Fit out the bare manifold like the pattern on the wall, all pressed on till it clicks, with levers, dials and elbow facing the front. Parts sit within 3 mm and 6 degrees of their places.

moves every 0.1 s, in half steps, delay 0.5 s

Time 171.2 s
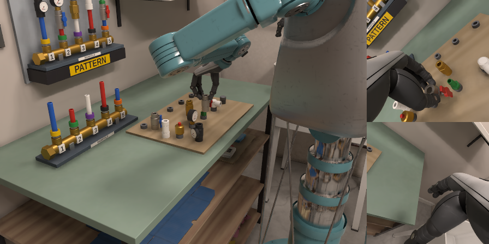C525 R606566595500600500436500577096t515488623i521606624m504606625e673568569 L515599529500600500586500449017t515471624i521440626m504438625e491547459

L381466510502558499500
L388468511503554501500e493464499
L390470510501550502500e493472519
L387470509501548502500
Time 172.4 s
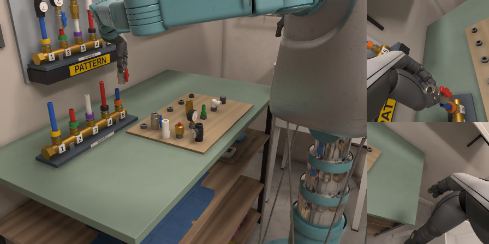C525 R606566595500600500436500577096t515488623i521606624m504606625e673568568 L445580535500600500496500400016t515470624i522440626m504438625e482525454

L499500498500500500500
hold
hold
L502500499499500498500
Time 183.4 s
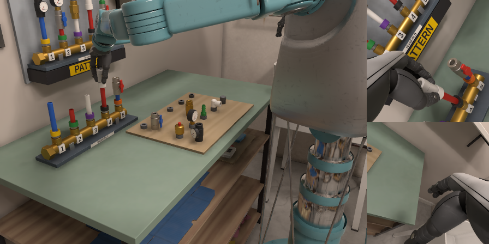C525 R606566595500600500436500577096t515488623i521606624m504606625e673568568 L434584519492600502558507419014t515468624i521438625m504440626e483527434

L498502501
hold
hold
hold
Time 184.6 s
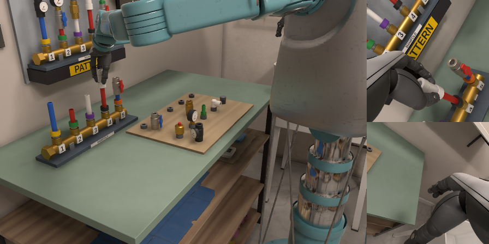C525 R606566595500600500436500577096t515488623i521606624m504606625e673568568 L434584519492600502558506419015t515468624i522438625m504439626e483527434

L524414509499496498500t500501500i500497500m500496499
L561446522499492498500t500504500i500494500m500494499
L597496536499490498500i499497500
L611540543498486496500
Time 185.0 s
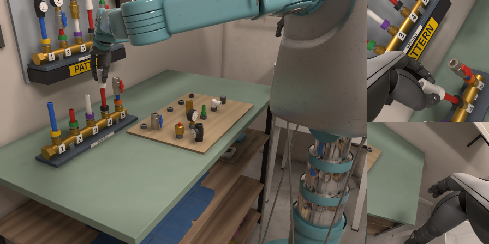C525 R606566595500600500436500577096t515488623i521606624m504606625e673568568 L434581519492600502558506419020t515471624i522436625m504437627e483526434

L609562544498484496500e500524533
L608572542499484494500
L607572540499482494500m500501500
L607574540500482496500
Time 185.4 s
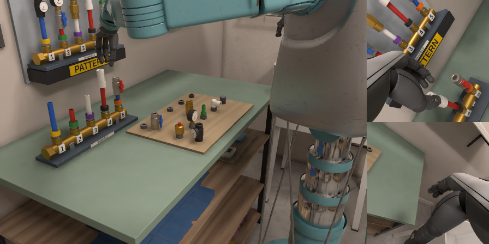C525 R606566595500600500436500577096t515488623i521606624m504606625e673568568 L446571523493600501562505422031t515475624i522429625m504430626e483523434

L607574540500482496500
L607574540500484496500e522554571
L605570539500486496500
L596564535499488498500
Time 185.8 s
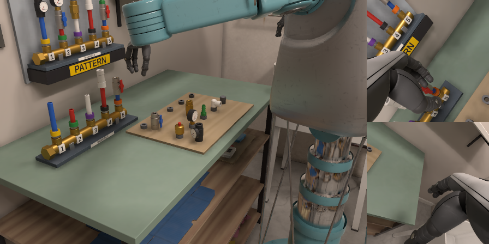C525 R606566595500600500436500577096t515488623i521606624m504606625e673568568 L469585532497600499571502430033t515476624i521429625m504429625e483530442

L580554529499490498500
L556538520
L535524512
L516512506
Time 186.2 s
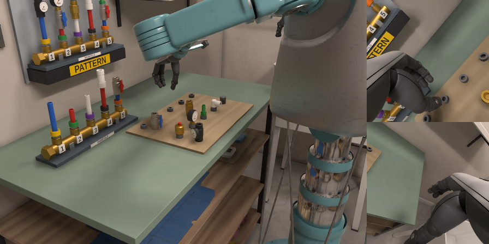C525 R606566595500600500436500577096t515488623i521606624m504606625e673568568 L492600541500600499579500439032t515477624i521429625m504429625e488542457

hold
L500500500
hold
L500502500500498500500
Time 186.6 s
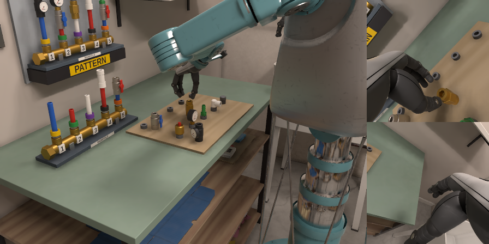C525 R606566595500600500436500577096t515488623i521606624m504606625e673568568 L505609545500600499582499443032t515477624i521429625m504430625e494550466

L500512500502498499500
L500524500502498499500
L500526500503498501500e503506501
L500522500t500497500i500502500m500503500
Lt500495500i500504500m500505500
L500504500m500505500
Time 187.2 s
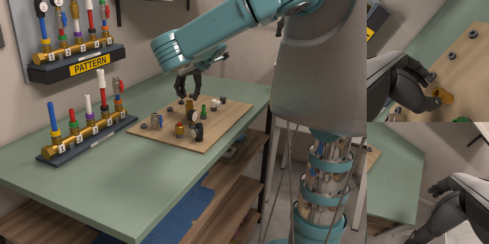C525 R606566595500600500436500577096t515488623i521606624m504606625e673568568 L505610546501600499582499443032t515477624i521429625m504430625e495551466

Lt500496500i500504500m500506500
Lt500496500i500504500m500506500
Lt500496500i500504500m500506500
Lt500501500i500504500m500501499
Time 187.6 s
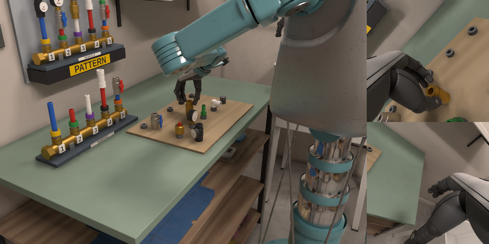C525 R606566595500600500436500577096t515488623i521606624m504606625e673568568 L505615546500600500583500444028t515474624i521431625m504432626e495552466

Li500504500
Lt500497499i501500500m500503499
Lt501490498i500502499m500504499
Lt501486497i500504498m501505499
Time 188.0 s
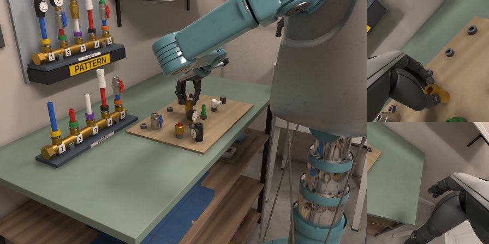C525 R606566595500600500436500577096t515488623i521606624m504606625e673568568 L505615546500600500583500444019t515471625i521436625m504438626e496552466

Lt501488497i499505498
L500498500m501506498
L499486498
L494468496m500507497
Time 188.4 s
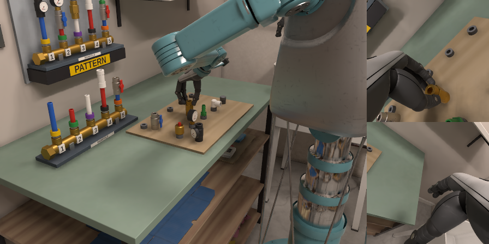C525 R606566595500600500436500577096t515488623i521606624m504606625e673568568 L505615546500600500583500444018t515471624i521437625m504439626e495552466

L474442488500502500500i500506498
L451424476500504500500t501489497
L425420462500506500500t501487496i500507498m500507497
L409428452499506498500t501486496i499508498m500508497e461438427
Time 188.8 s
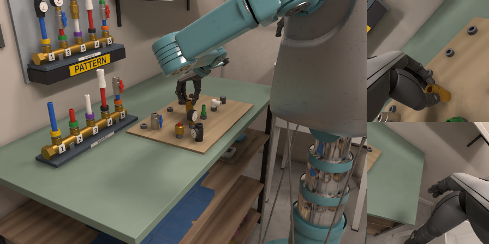C525 R606566595500600500436500577096t515488623i521606624m504606625e673568568 L505614546500600500583500444017t515470624i521437625m504438626e495552466

L398436448499506498500e467438420
L396440447500506500500e477444418
L394444444500506500500t500486496e486450423
R500500500 L392444445500506500500e492452431
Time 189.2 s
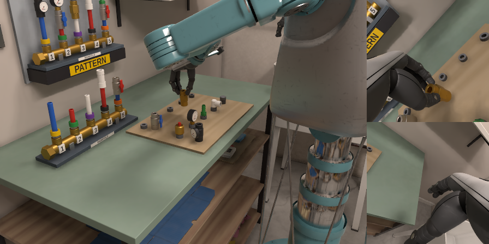C525 R606566595500600500436500577096t515488623i521606624m504606625e673568568 L496600541500600500581500442017t516470624i521438625m504438626e489544458

L393444446500508500500e497456437
L393444446500508500500e500462449
L393444446501508502500e503468459
L392446445501506502500e503472468
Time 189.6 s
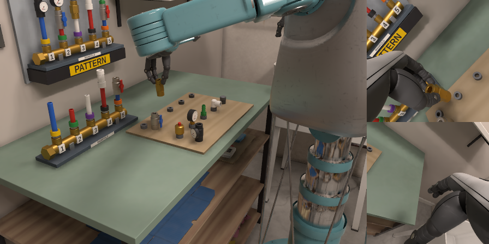C525 R606566595500600500436500577096t515488623i521606624m504606625e673568568 L474587529501600500579500438016t516469624i521438625m503439626e484532441

L391454443498506501500
L392466445498506501500
L411502456
L436536468501504502500
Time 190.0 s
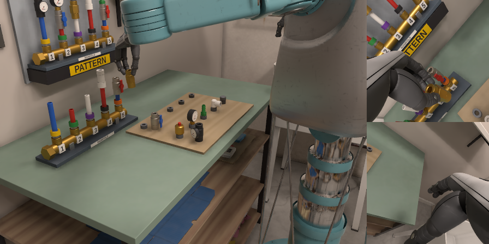C525 R606566595500600500436500577096t515488623i521606624m504606625e673568568 L451575518501600500575500434016t516469624i521438625m503439626e484523430

L467546482
L488536493
L499520498t499487496m501508496
hold
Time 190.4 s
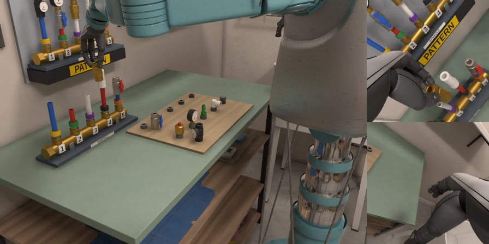C525 R606566595500600500436500577096t515488623i521606624m504606625e673568568 L429569507501600500573499431016t516469624i521438625m503439626e484521427

hold
hold
L500500500498500501500
L503502501495500509500
